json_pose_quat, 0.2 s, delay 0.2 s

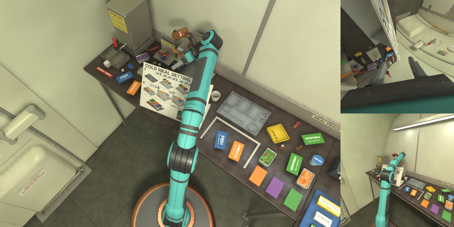R 702 294 1182, -39 66 -64, -87 -3 50, 60. Base. Camera 52 -73 2041, 39 27 -88, 47 -88 -6
{"arm": {"position": [0.702, 0.294, 1.182], "rotation": [0.068, -0.584, 0.693, 0.417], "gripper": 0.060}, "base": [0.000, 0.000, 0.000]}

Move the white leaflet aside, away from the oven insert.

{"arm": {"position": [0.695, 0.293, 1.168]}}
